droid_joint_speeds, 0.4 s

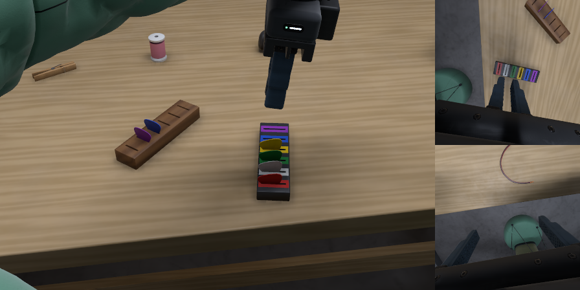R joints 104 23 -83 108 -74 97 -93, 638 71 217, 0 0 -100, 0 -100 0, 110. L joints 125 58 -121 109 100 -87 120, 731 379 134, 4 12 -99, 96 -29 0, 13. Torso joints 478. Camera 250 529 463, 77 -13 -63, -19 -98 -3

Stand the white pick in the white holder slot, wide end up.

done
